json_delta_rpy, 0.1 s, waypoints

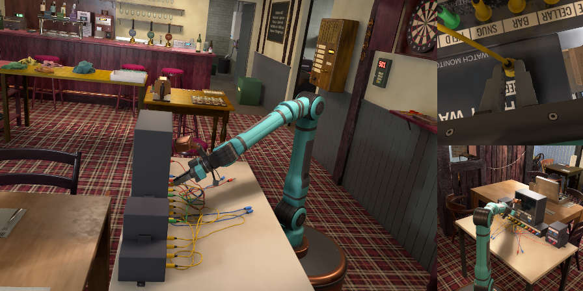R 737 197 136, 80 -13 -58, 16 99 0, 12. Camera 1056 1527 767, -32 -89 -32, -95 30 12

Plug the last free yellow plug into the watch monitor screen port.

{"arm": {"position": {"x": 7.7, "y": -1.6, "z": -0.1}, "rotation": {"roll": -0.1, "pitch": 0.1, "yaw": -0.3}, "grip": 0.00}}
